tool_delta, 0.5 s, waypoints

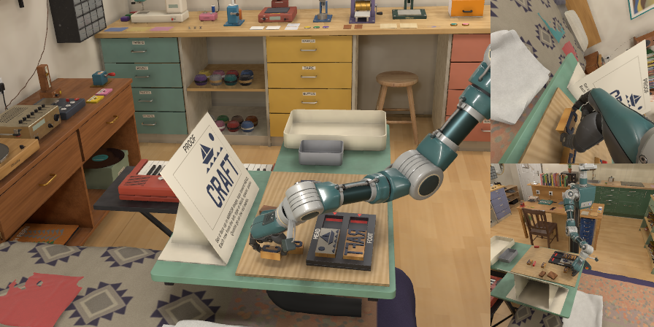R 14 834 1246, 13 92 38, -95 1 30, 29, tips 15 16 124, 15 76 125, 6 45 63, -10 41 57, -22 42 51. Base. Camera 1762, -3 43 90, 100 6 0

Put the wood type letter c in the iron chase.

R449457515465501423485t502522496i502479495m500500500r499501499l500501499 B500500500
